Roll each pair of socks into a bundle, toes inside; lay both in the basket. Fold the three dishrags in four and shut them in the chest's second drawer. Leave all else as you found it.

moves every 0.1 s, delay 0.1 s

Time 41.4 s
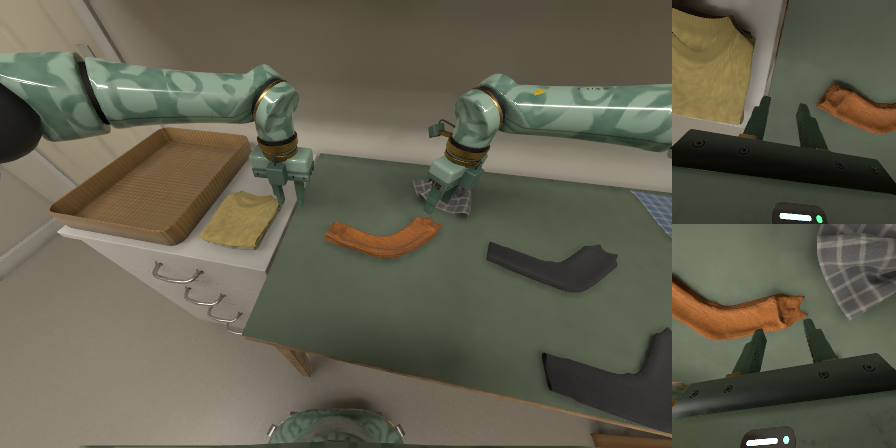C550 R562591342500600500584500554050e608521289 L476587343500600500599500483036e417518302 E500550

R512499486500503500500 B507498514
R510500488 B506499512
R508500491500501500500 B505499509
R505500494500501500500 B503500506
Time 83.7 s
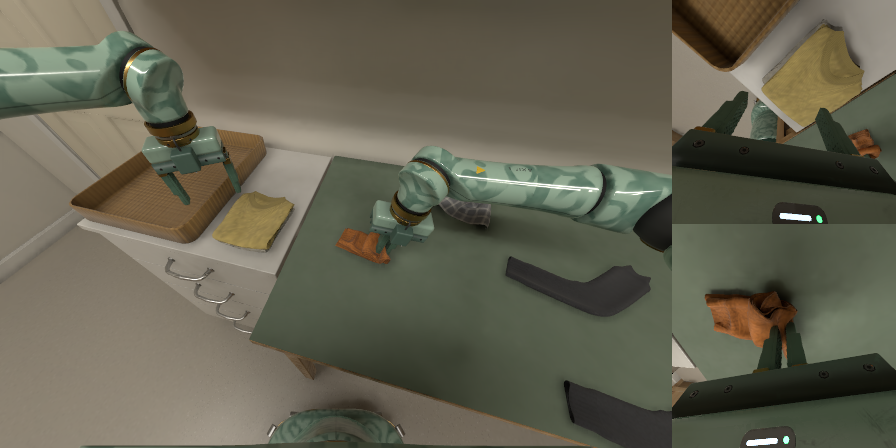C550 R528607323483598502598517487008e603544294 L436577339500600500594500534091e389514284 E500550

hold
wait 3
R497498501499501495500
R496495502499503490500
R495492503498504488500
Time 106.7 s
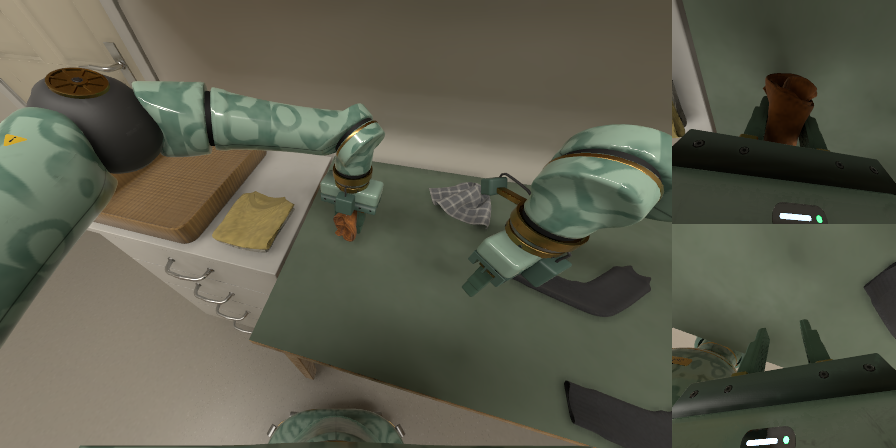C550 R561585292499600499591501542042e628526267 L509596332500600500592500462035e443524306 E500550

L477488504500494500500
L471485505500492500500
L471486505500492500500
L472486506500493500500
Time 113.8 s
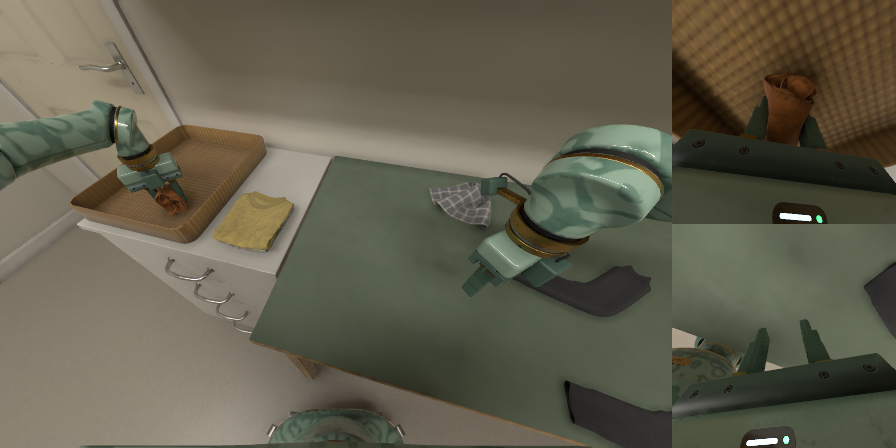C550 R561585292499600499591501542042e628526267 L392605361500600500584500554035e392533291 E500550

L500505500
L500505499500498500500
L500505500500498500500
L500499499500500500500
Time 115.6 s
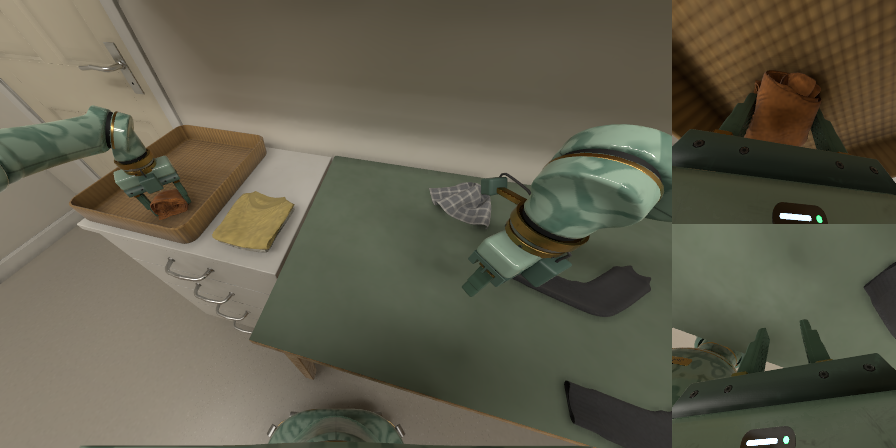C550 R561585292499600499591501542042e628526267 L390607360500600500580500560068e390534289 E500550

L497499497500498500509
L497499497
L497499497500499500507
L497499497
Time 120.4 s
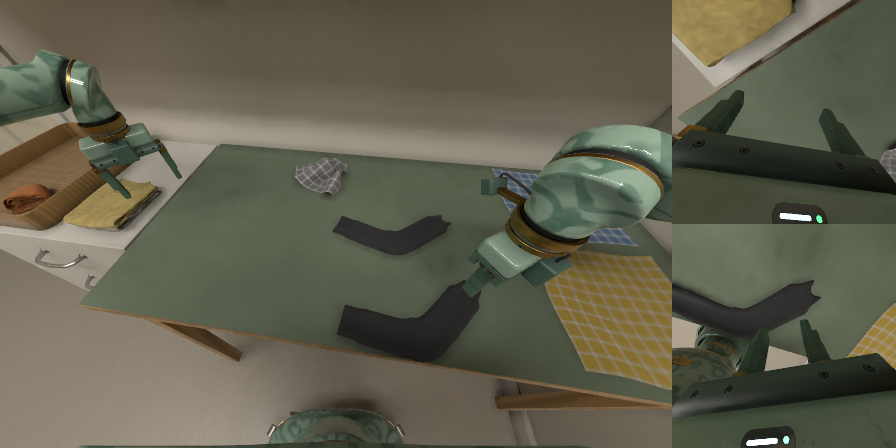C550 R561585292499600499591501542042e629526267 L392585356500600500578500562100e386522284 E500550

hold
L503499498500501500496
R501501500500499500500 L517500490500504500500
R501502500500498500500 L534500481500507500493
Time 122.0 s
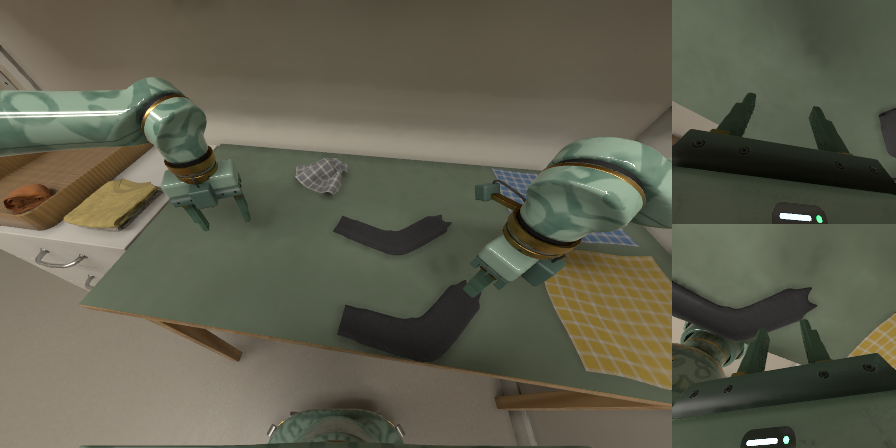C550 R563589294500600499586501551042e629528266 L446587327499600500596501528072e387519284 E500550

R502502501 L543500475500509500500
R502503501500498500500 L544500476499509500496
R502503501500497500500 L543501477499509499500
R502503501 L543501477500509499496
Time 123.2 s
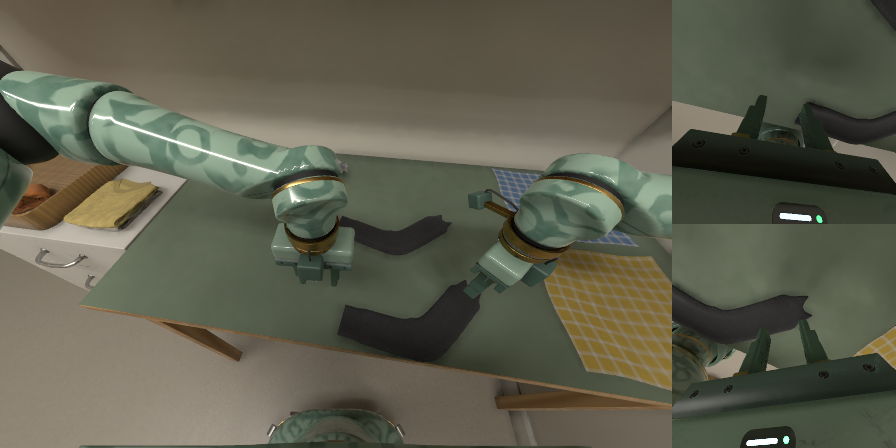C550 R566594296500600500580500560039e630530264 L494592296499600501599501488045e423519303 E500550

R502506502500497500500 L529510474499509499500
R501507502 L528510476500508500500
R501509501500499500500 L523512483500505500500
R501511500 L515513491500503499500
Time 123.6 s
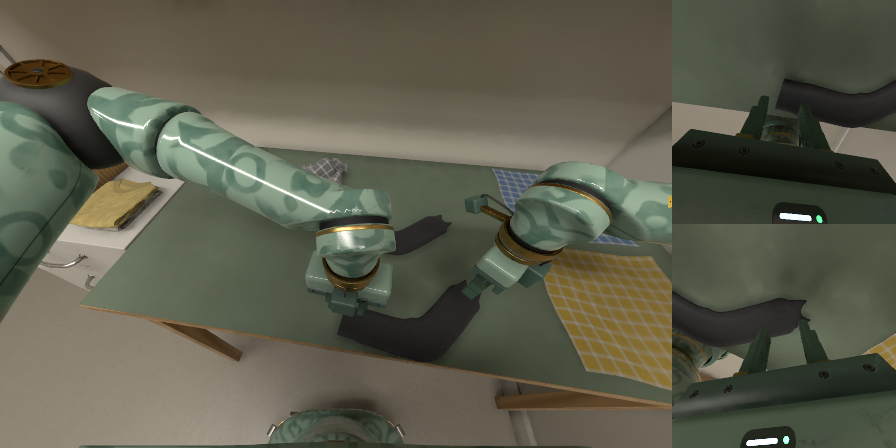C550 R567598297500600500578500563039e630531264 L506596286499600500597501476040e437522306 E500550

R500513499 L511514495
R499513499 L510514495500501500500
R500512500 L507514497
R500512500 L502513498
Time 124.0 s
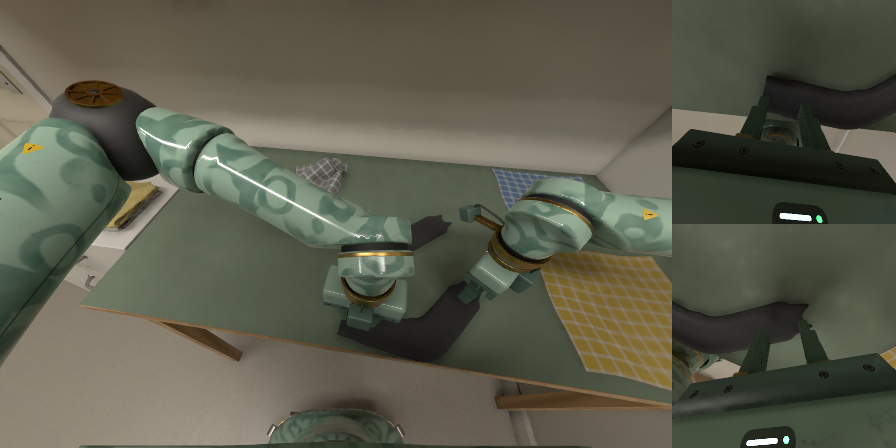C550 R567603297500600500578500563039e630533265 L511603284499600500597501474040e445527306 E500550

R499512500 L499513500
R499512499 L499512500
R500507499 L500507499
hold
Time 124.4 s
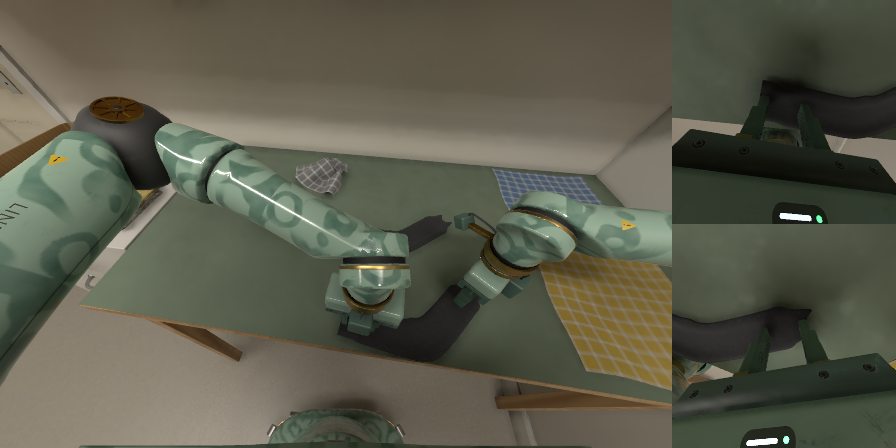C550 R567608297500600500578500563039e629535266 L511608284499600500597501474040e446530306 E500550

hold
hold
R500500500 L500500500
R500501500 L500501500
R500502499 L500502500
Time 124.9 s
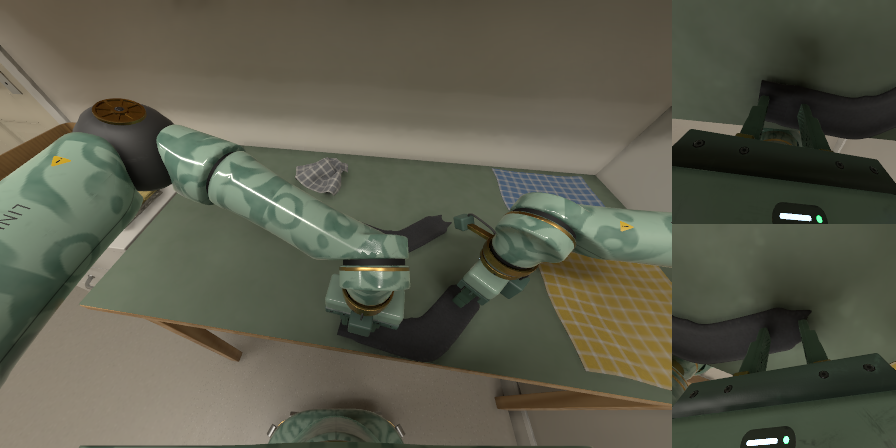C550 R567609297500600500578500563039e629536266 L511608284500600500597500474040e446530306 E500550

R500502499 L500502500
R500502499 L500502500500500500497
R500503500500500500497 L499502499500500500508
R500503500500500500509 L499502499
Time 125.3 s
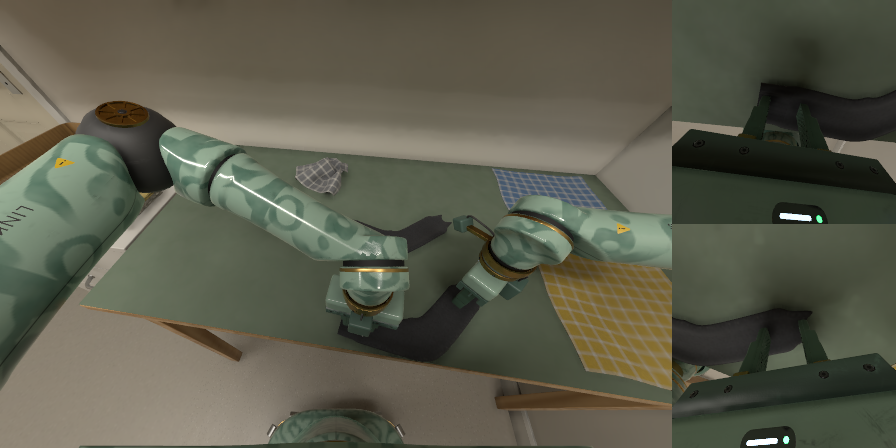C550 R567610297500600500578500563037e629536266 L511609284500600500597500474037e446531307 E500550

R500502499 L500502499
R500503499500500500493 L500502500500500500493
R499502499 L500502499
R499502499500500500493 L501502499500500500490
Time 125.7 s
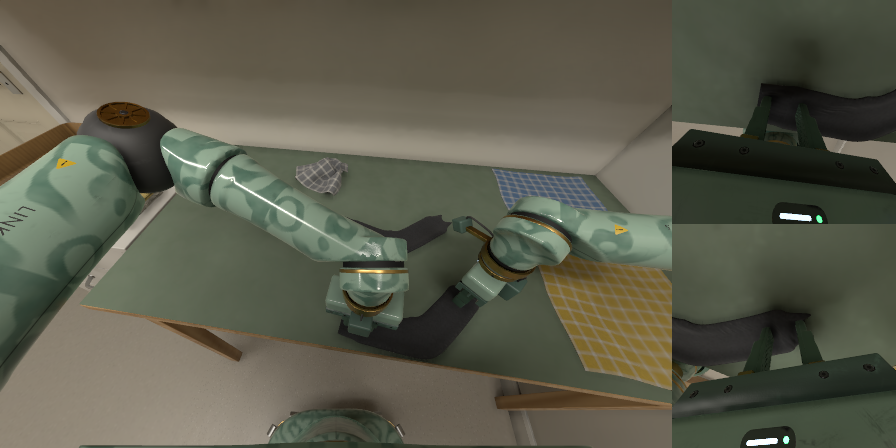C550 R567610297500600500578500563031e629536266 L511609284500600500597500474031e447531307 E500550

R498502498 L503502499
R498502498500500500493 L503502499500500500494
R498502498 L503502499
R498502498500500500493 L503502499499500499493
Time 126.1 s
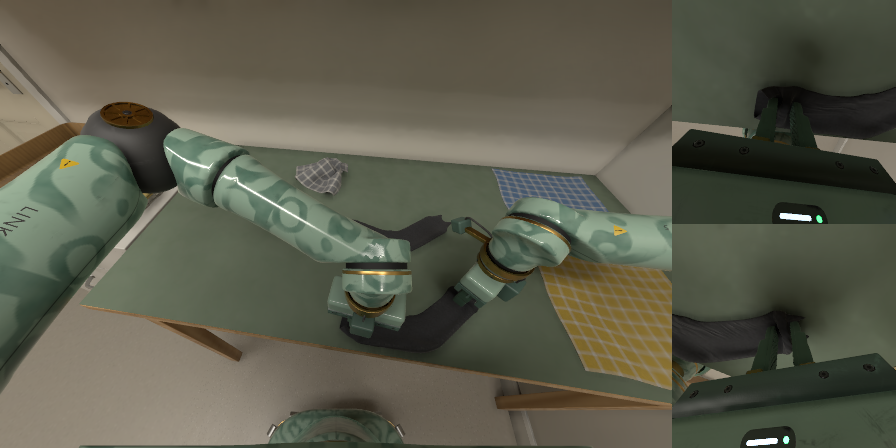C550 R566610296500600500578500563018e629536267 L512609284499600501597501474018e447531307 E500550

L503502499
R498502498500500500496 L503502499500500500496
R498502497 L503501499
R498502497500500500495 L503502499500500500495
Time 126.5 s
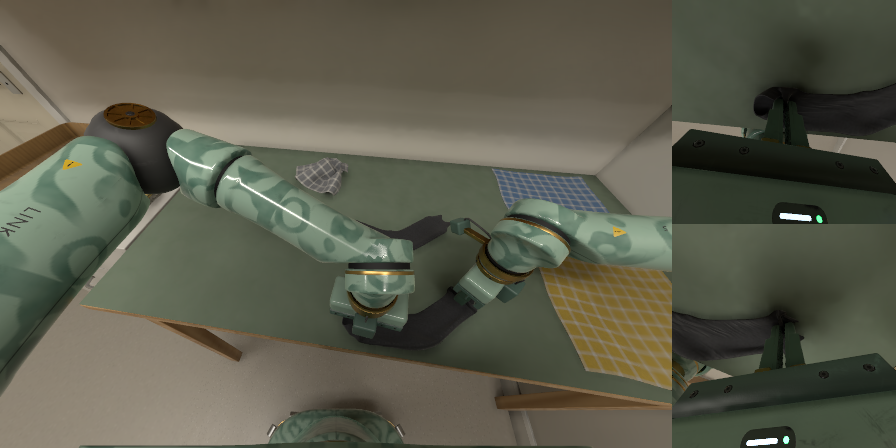C550 R565610296500600500578500563005e629537267 L513609283499600500597501474005e448531307 E500550

R498502497 L503502499
R498502497 L503501499
L503502499
R499503498
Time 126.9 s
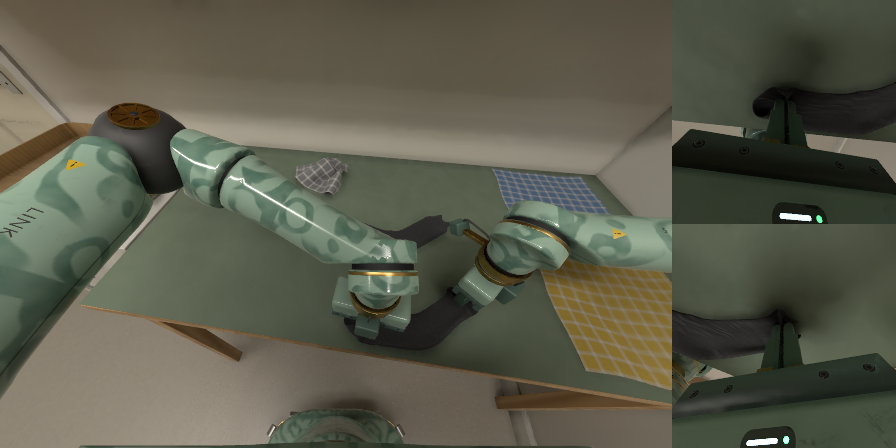C550 R565610295500600501578499563002e629537267 L514609283499600500597501474002e449531306 E500550

hold
hold
R499496501 L501495503
R499489504 L501488507500501499500
R499484508499501500500 L500483509
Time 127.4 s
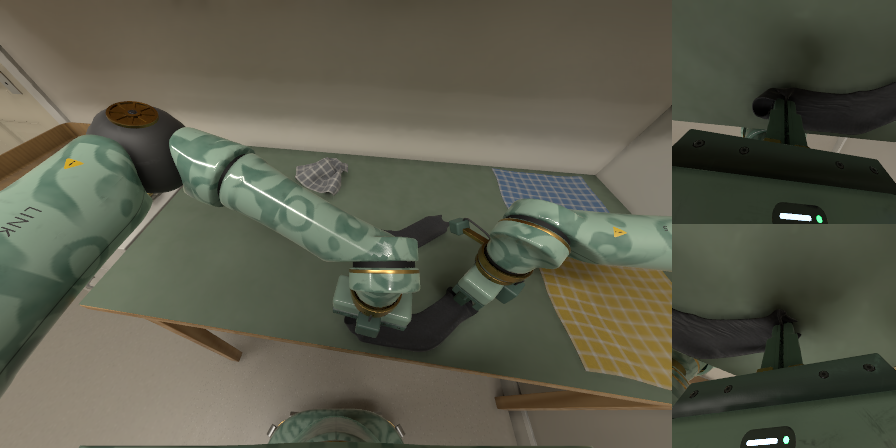C550 R564609296500600500578500563002e628536267 L514608284500600500597500474002e449531306 E500550

R500483507 L499482508
R500482508 L499483509500501500500
R500483508500501500500 L500483510
R500486512 L500486515499501499500
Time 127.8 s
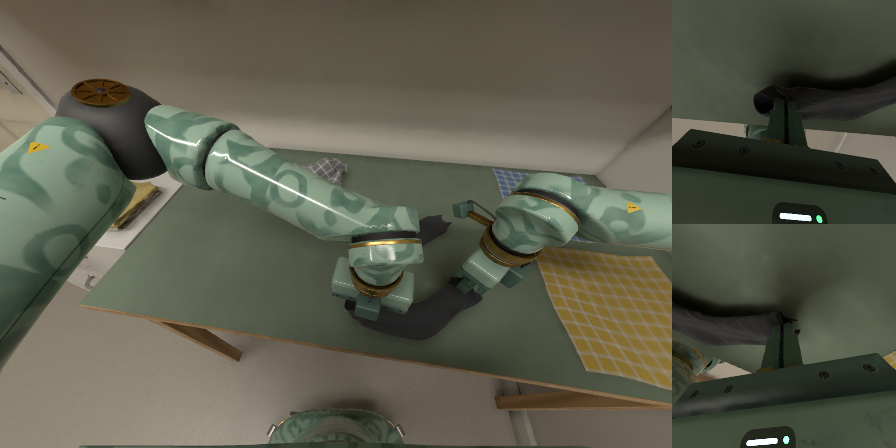C550 R564602299500600499578501562002e628534268 L514601288500600500596500473002e447526306 E500550

R500489517500502500500 L499488520500502499500
R499490520500503500500 L499490522500503500500
R499490520 L500490522
R500489519500502500500 L500490523500502500500
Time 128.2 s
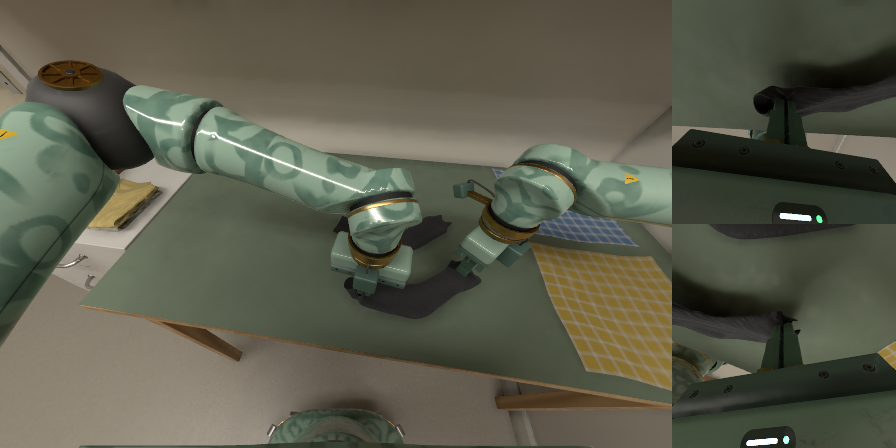C550 R564597306500600499580501560002e627531271 L514596296500600500595499470002e444523306 E500550

R500490519500503500500 L499491523500502500500
R500494521501503500500 L499494526501503500500
R500498524501503500500 L499498529501503500500
R500500524500503500500 L500500531500503500500
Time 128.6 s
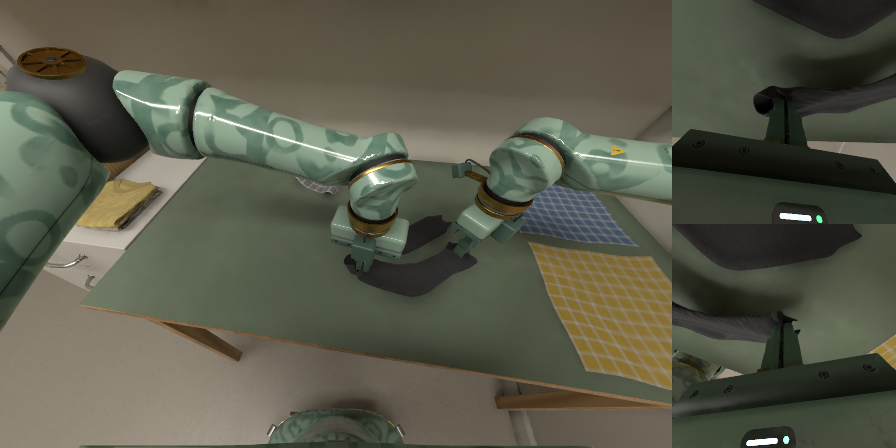C550 R565594315500600499582501557002e624530274 L514593307500600500594500466002e443520306 E500550

R500500525500503500500 L500500531500503500500
R500500524501503500500 L500500531501503499500
R500500524501503500500 L499500531501503499500
R500500524501503500500 L499500531501503500500
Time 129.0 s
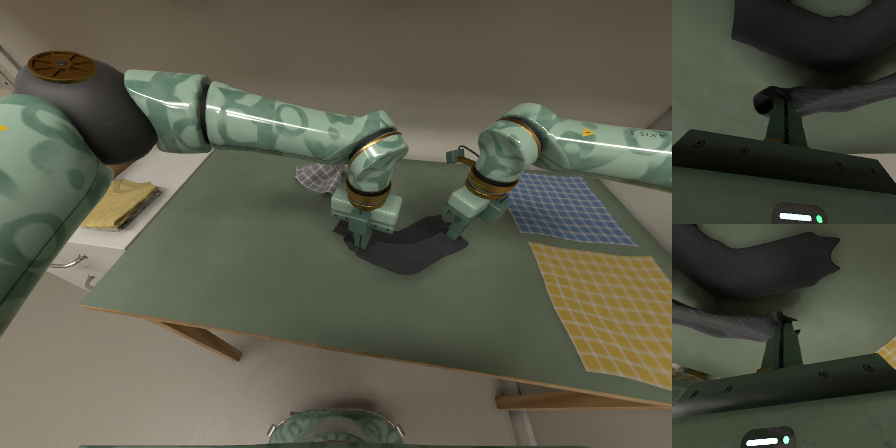C550 R565594325500600499585501553002e620530279 L514593320501600500593499462002e444521306 E500550

R500500524500503500500 L500501529501503500500
R500503522500503500500 L500504524
R499506519501503500500 L499506520500501500500
R499508517 L499508518500501500500
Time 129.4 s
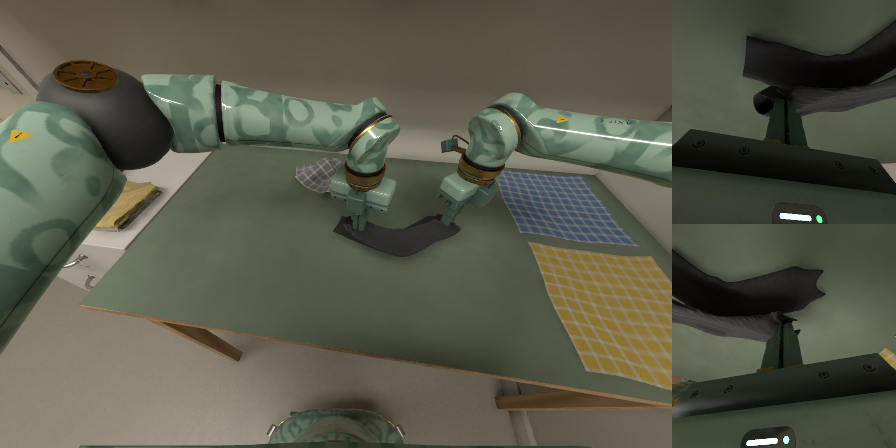C550 R565595335499600499587501549002e615530284 L514594331501600500591499459002e447522306 E500550

R499508516500502500500 L499508517
R499509513 L498510513501501500500
R498511510 L499511509
R499512508 L500512507
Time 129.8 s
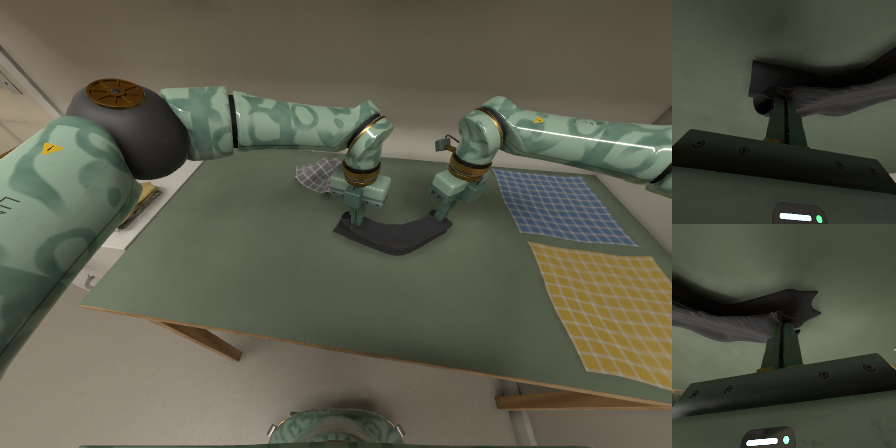C550 R564599342499600499588501547002e611532288 L513598338500600500591500458002e449526306 E500550

R499512506 L500512507
R500511505 L499512505
R500512502 L499512502
R500512501 L500512500
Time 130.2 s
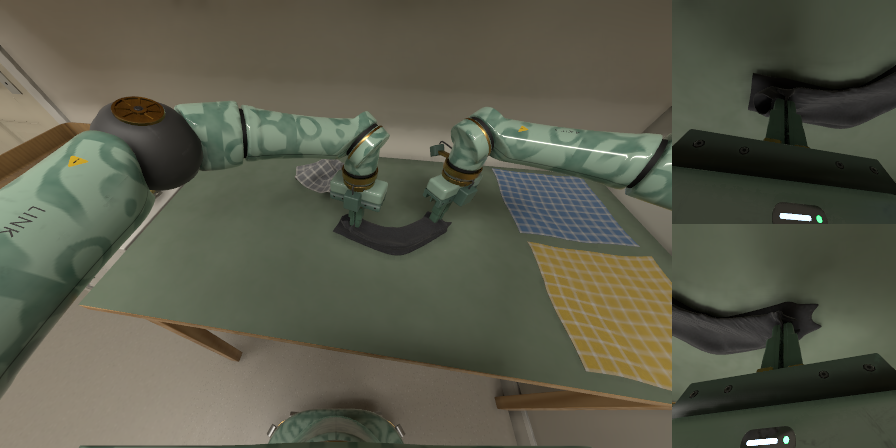C550 R564604344500600499588501548002e609535290 L513603340500600500591500458002e451530306 E500550

R499511500 L500511500
R499507500 L500507500
L500502500
hold
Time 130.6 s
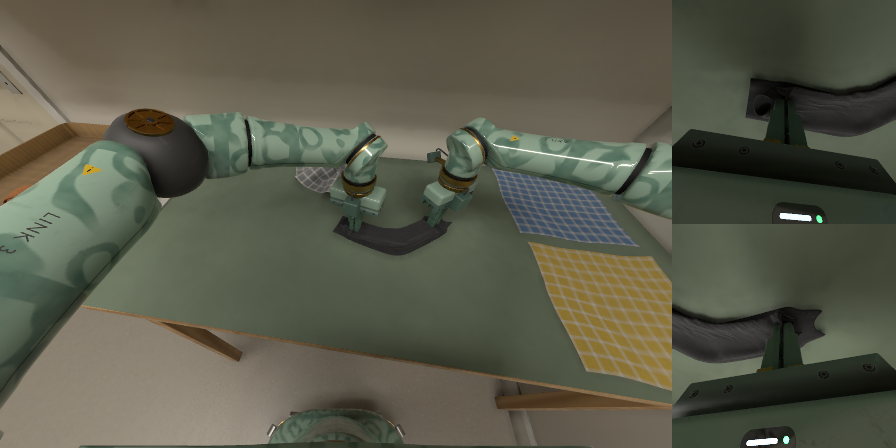C550 R564608344500600499588501548002e608537290 L513607341500600500591500458002e452532306 E500550

hold
R501498500501501500500 L499500500
R502498501501501499510 L498500500499500500510
R502498501501501499507 L498500500499500500507
R503499501500500500511 L498499501500500500513
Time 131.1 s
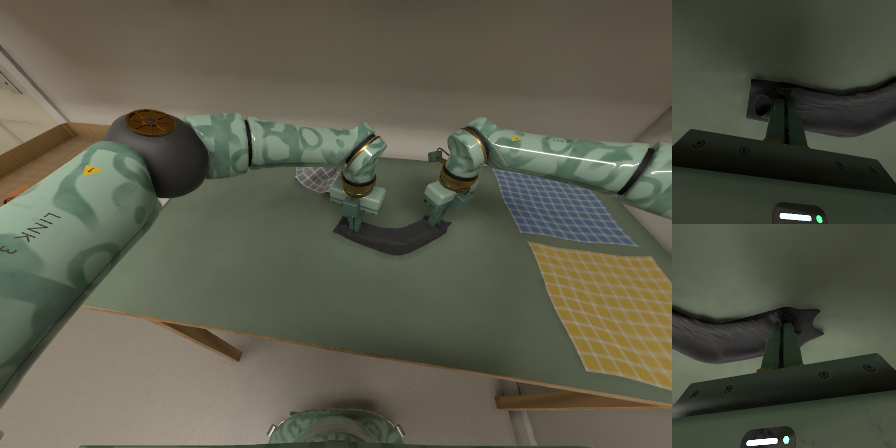C550 R565608345500600500588500547005e609537290 L513607341500600500591499458002e452533306 E500550

R504499501 L497499501
R504499501500500500515 L497499501500500500520
R503499501 L497500500
R503499502501500500508 L497500500500500500522
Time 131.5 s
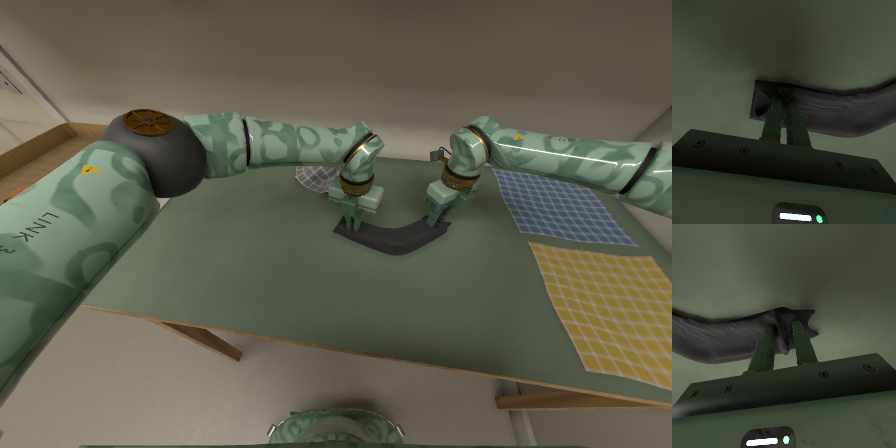C550 R566608345500600500588500547024e609537290 L512607342500600499591499458009e451533306 E500550

R504499502 L497499501
R504499501500500500508 L497499501500500500507
R504499501 L497499501
R503499501 L497498501
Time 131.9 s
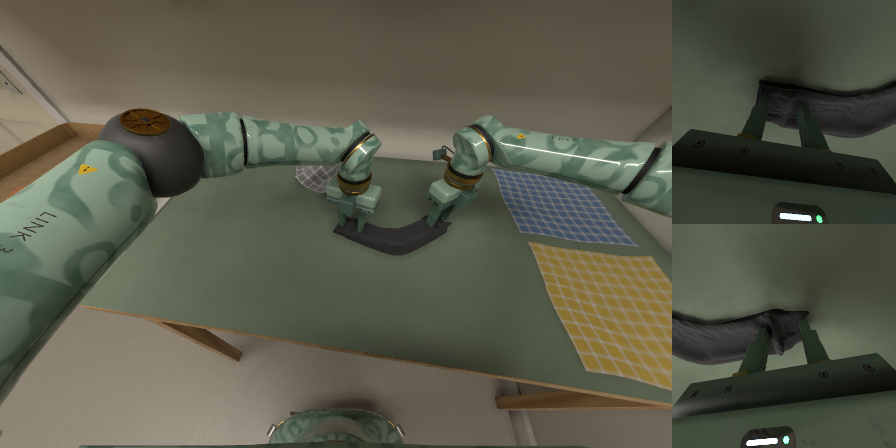C550 R568608346500600500588500547040e609537289 L511607342500600499591499458038e450533306 E500550

R502500501 L498492501
R501500500 L499486500500499500500
L500483499
L497482498501498500511
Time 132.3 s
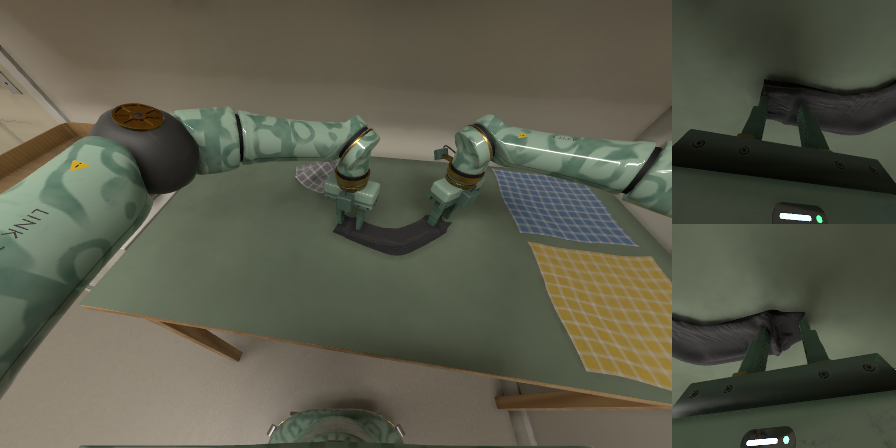C550 R569608347500600500588500547040e609537289 L510604342500600499591499458038e449531306 E500550

R500500500 L483483495500496501500
L466483491500493501521
L457484489500491500500
L455484488500491500532
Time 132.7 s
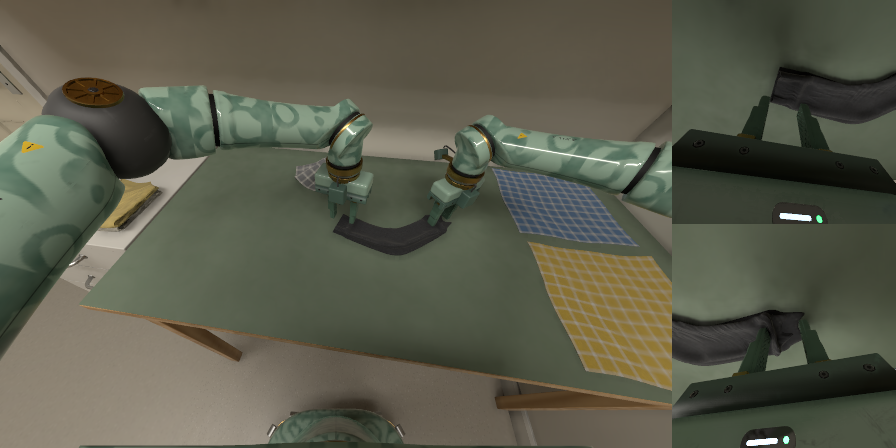C550 R569608347500600500588500547040e609537289 L503597341500600500593500464038e441525306 E500550

L455485488499491500500e452490492
Re500496500 L456485489499491500510
R500500499 L456485489499491500500
L455485489500491501505
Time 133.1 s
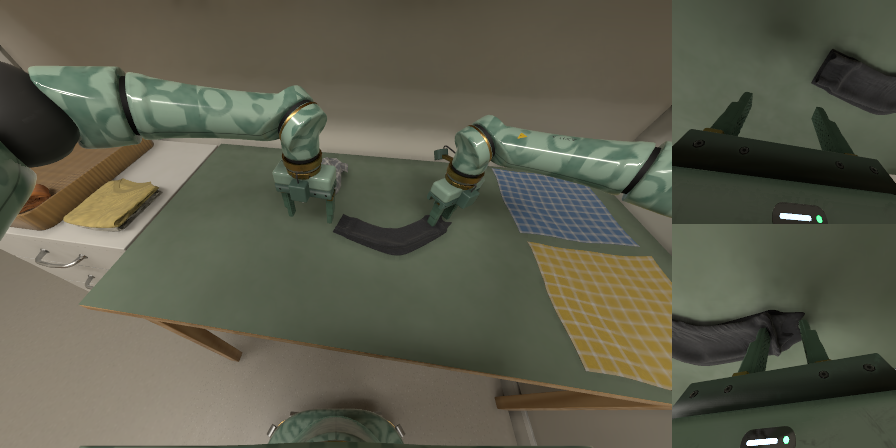C550 R569608347500600500588500547040e609536289 L485591336501600500597499477080e421520303 E500550

L454489492500492501500
L452492496499493501505
R500500500 L451494497499494500500
L452493498500494500505
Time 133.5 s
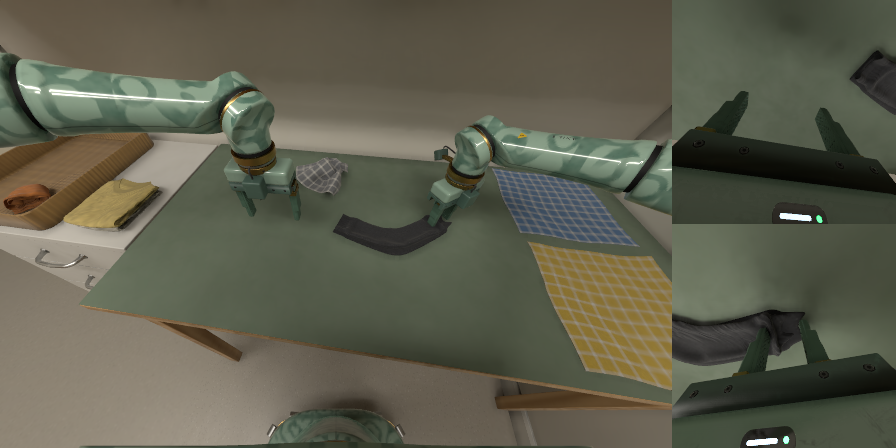C550 R569608347500600500588500547040e609536290 L465586333500600500599500488090e404516296 E500550

L451494498500494501500
L452494498500494501505
L452494497499494501500
L455494498500495500500
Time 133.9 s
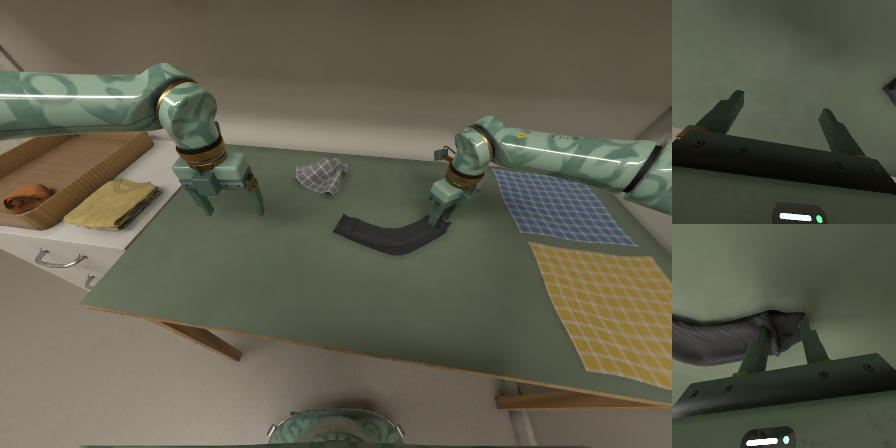C550 R569608347500600500588500547040e609536290 L445584333500600500600500497100e390516286 E500550

L471496499500497500500
L489498499
hold
hold
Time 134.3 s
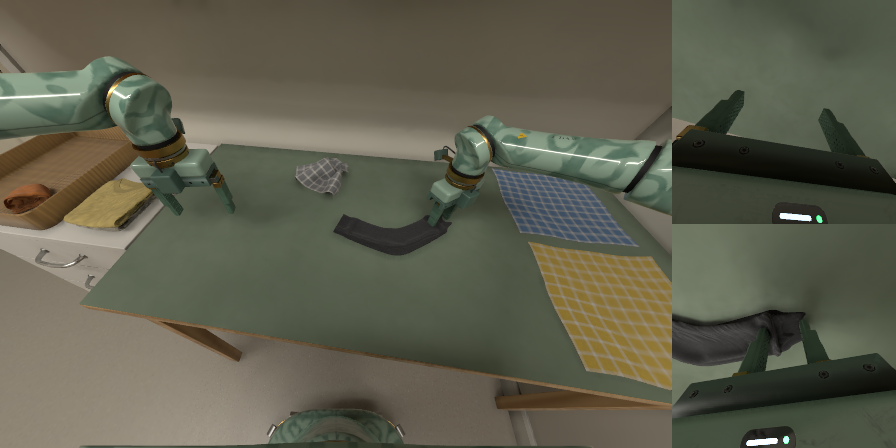C550 R569608347500600500588500547040e610536290 L433582332501600500600499502100e383516279 E500550

hold
R500500499
R500501499
R500503500
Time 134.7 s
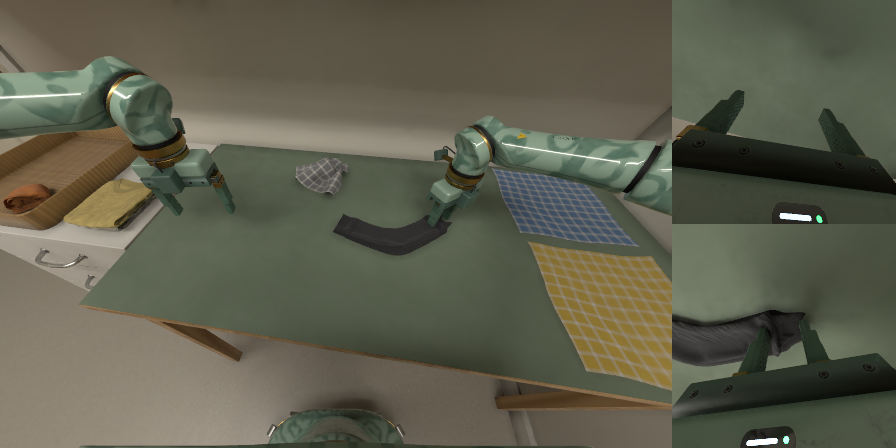C550 R569608347500600500588500547040e609536290 L433582332500600500600500502100e383516279 E500550

R500503500
R500503499
R500503499
R500503500500500500492
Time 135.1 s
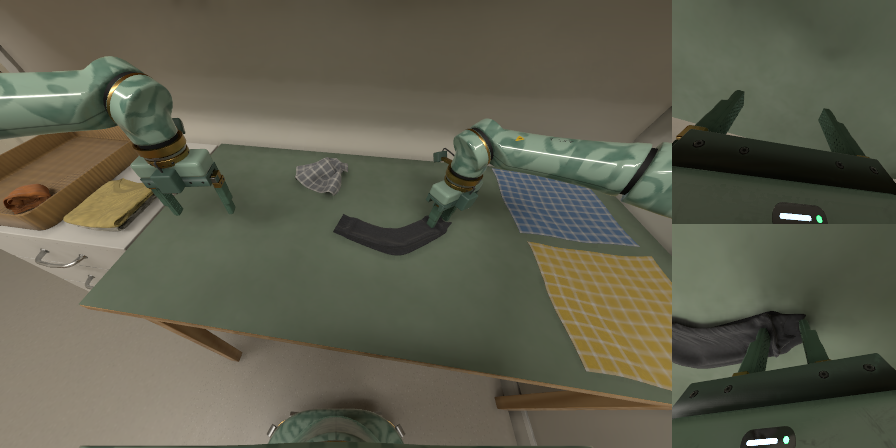C550 R569609347500600500588500547040e609537290 L433582332500600500600500502100e383516279 E500550

R499504499
R499503499500500500493 L500500500
R498503499
R499503499500500499493
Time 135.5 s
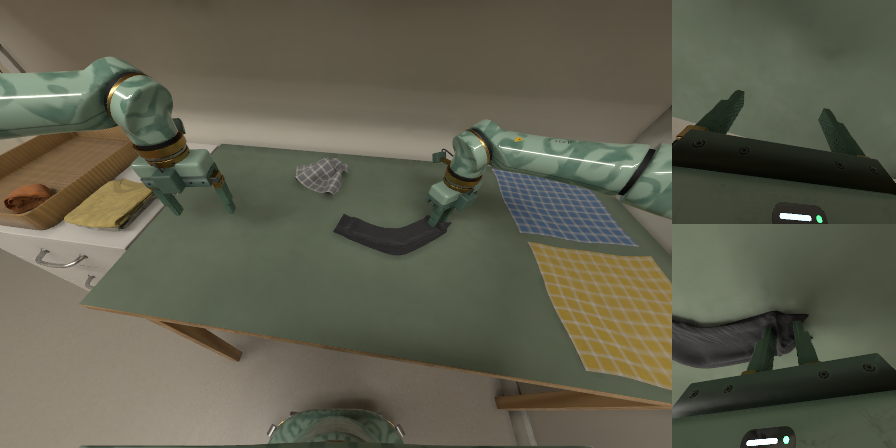C550 R568610347499600500588501547025e609537290 L433582332500600500600500502100e384516280 E500550

R498503498
R499503498501500499493
R498503498
R499503498500500500496
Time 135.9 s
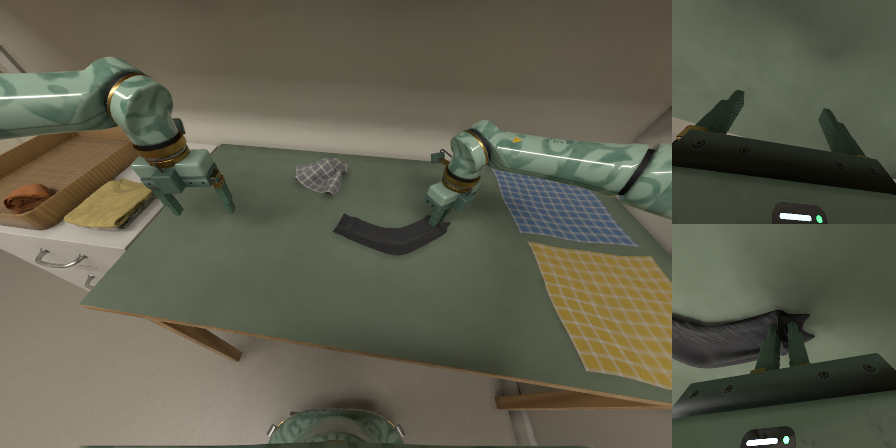C550 R567610346500600500588500547012e609537290 L433582332500600500600500502100e384516280 E500550

R498503498
R499503498500500500495
R498503498
R498503498
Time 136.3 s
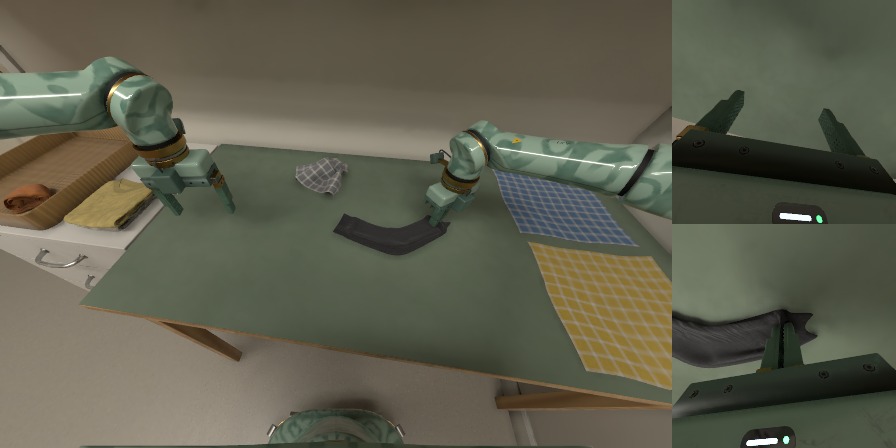C550 R566610346499600500588500547003e609537290 L433582332500600500600500502100e383516280 E500550

hold
hold
hold
R498499497499499499500
R497496497499499499510
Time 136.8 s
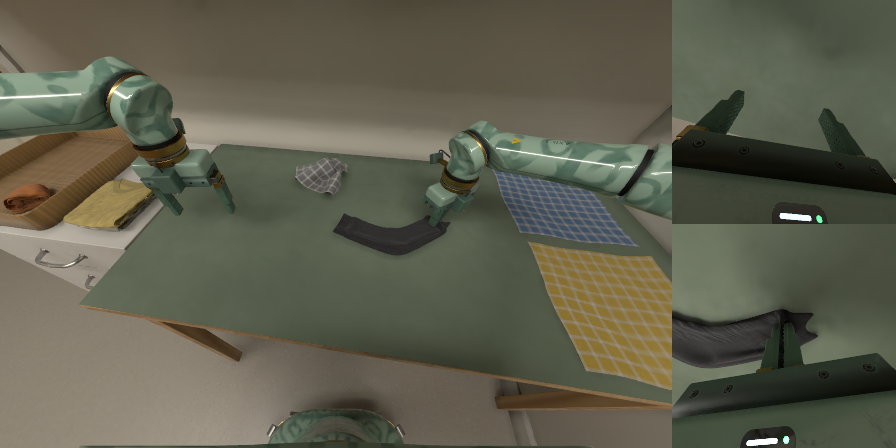C550 R566610346500600501588500547003e609537290 L433582332500600500600500502100e383516280 E500550

R498496498499500501500
R501497500498500503516
R503499501498500503500
R502499501498500503513
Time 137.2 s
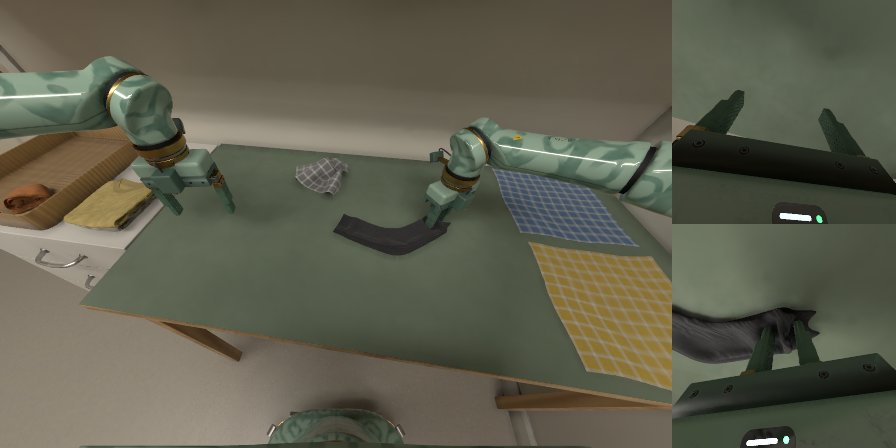C550 R566608345498600498588502547027e609537290 L433582332500600500600500502100e383516280 E500550

R501499500499500503500
R502499500499500502500
R502502500
R500505500
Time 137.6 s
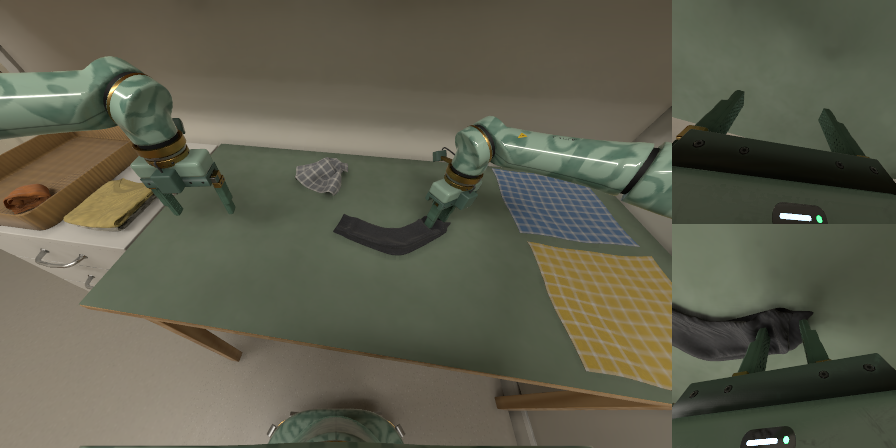C550 R567608345495600496588506547040e609537290 L433582332500600500600500502100e383516279 E500550

R500505500
R500502500500500501503
R500501500
R500501500500500500500
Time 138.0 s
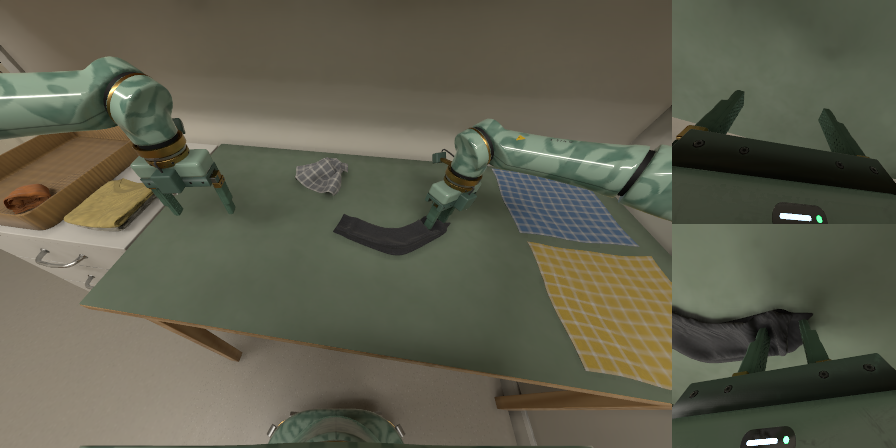C550 R566610346494600496588507547043e609538290 L433582332500600500600500502100e383516280 E500550

hold
hold
hold
R500502500
R500503500
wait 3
R501504500
hold
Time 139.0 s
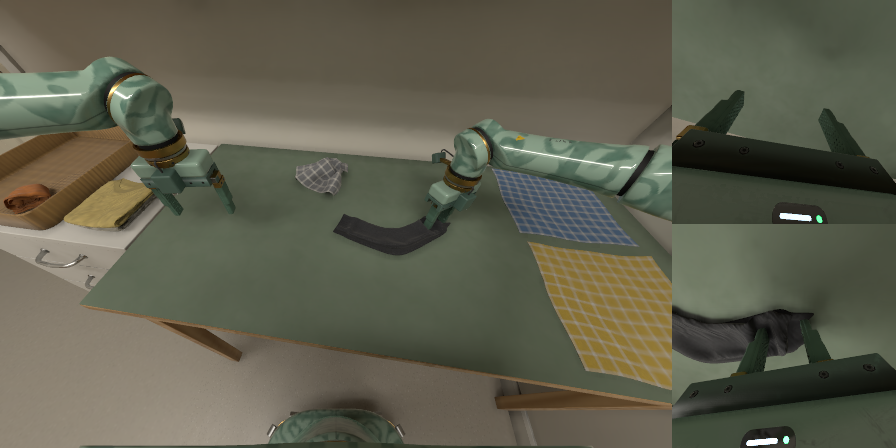C550 R566610346495600497588506547043e609538290 L433582332500600500600500502100e384516280 E500550

R500503500
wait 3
R500504500500500501493
R499503499
R498503499500500500489
R497503498
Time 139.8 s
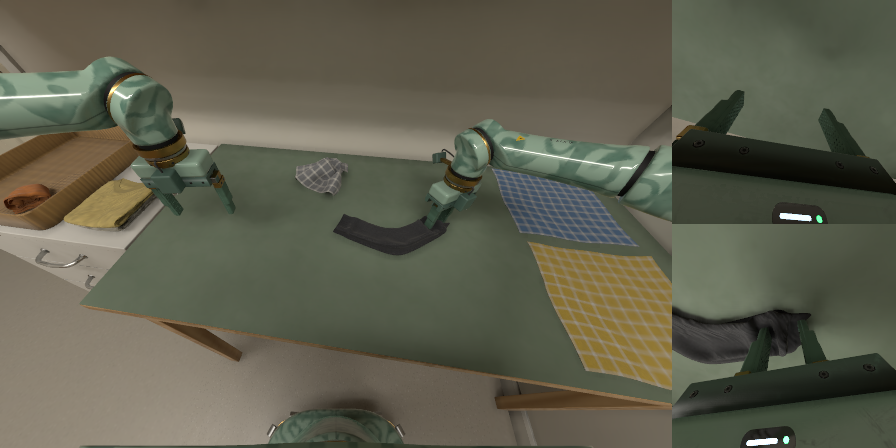C550 R566610346495600497588506547036e609538290 L433582332500600500600500502100e383516280 E500550

R497503497499499501493
R496503497
R497503498500500501492
R496503497500500500500
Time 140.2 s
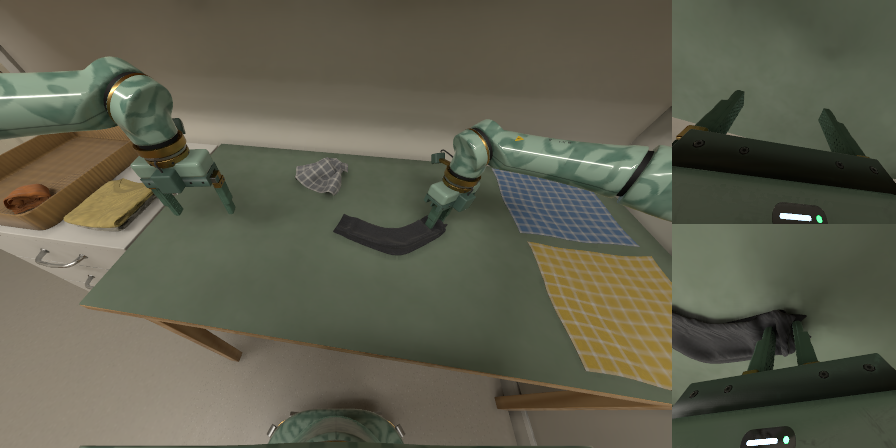C550 R566610345495600497588506547024e609538290 L433582332500600500600500502100e383516280 E500550

R497503498500500500495
R497503497
R498503498499500500496
R497504498
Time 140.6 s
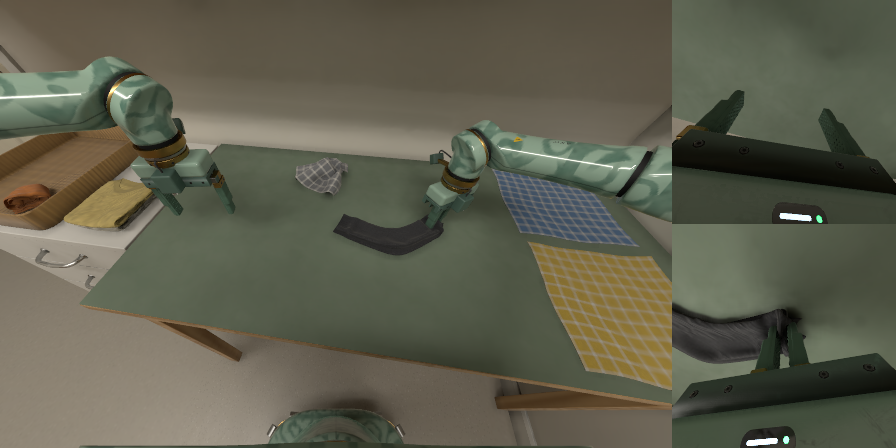C550 R565610345494600497588506547011e609538290 L433582332500600500600500502100e383516280 E500550

R498504498
R497503497500500500495
hold
hold
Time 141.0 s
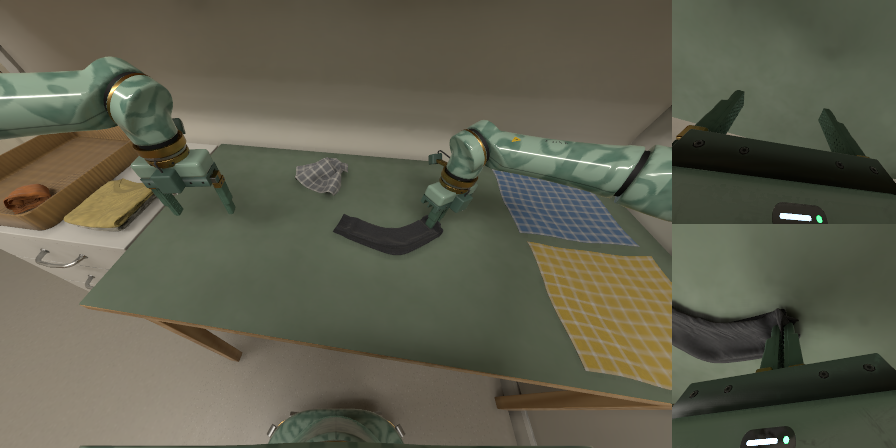C550 R564610344495600497588506547004e609538290 L433582332500600500600500502100e383516280 E500550

hold
hold
R498499498502499496500
R498495497505499491500
R498491497507500488500
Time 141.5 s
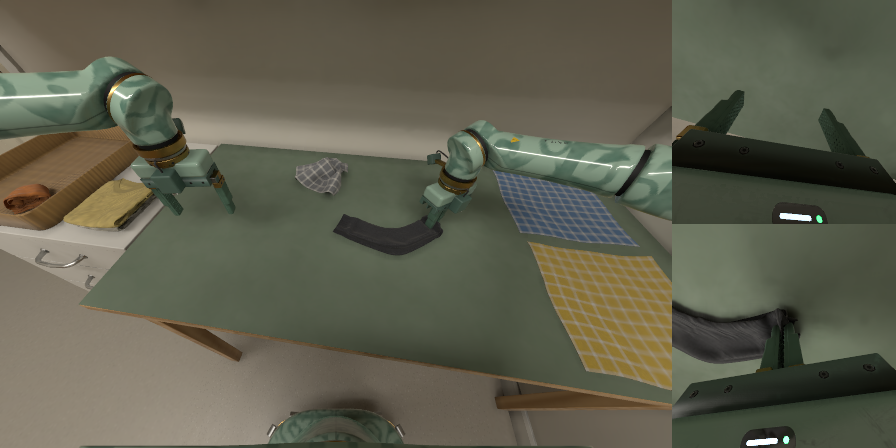C550 R563609344498600499588502548004e609537290 L433582332500600500600500502100e383516279 E500550

R498489497507500487500
R497490498506500488500
R496492497505500489500
R496493497505500490500
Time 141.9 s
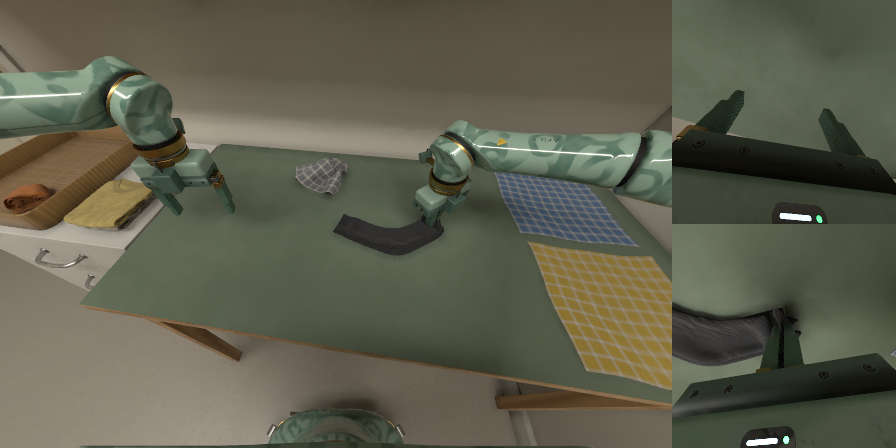C550 R562605343516598508587483547004e606533292 L433582332500600500600500502100e383516279 E500550

R495493497506500490500
R496494497506500490500
R495493497505500490500
R495496496505500490500
